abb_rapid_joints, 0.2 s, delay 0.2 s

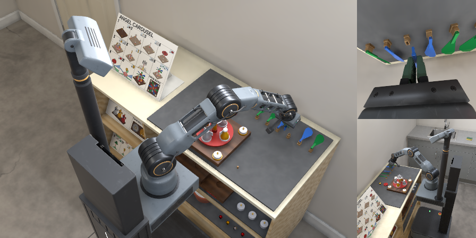R joints 21 51 74 15 34 -31, 661 -207 97, 41 -1 -91, 2 100 0, 7. Torso joints 496. Base. Camera -457 -639 1421, 46 46 -76, 69 -72 -2
MoveAbsJ [21.4,50.9,73.7,14.6,33.5,-30.7], vmax, fine, tool0;
g_MoveTo 6.9;
Set_torso [495.6];
Set_base [0.0,0.0,0.0];

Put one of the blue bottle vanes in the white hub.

MoveAbsJ [14.1,32.3,99.8,2.7,22.8,-5.5], vmax, fine, tool0;
g_MoveTo 4.4;
